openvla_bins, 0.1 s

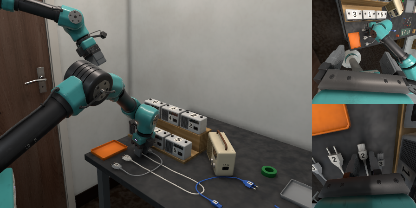R -67 212 1225, -18 86 48, 67 -25 70, 27. L -251 -176 1181, 50 84 22, 47 -4 -88, 94. Camera 653, 2 -93 -36

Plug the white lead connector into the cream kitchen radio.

128 128 128 128 128 128 1 128 128 128 128 128 128 255
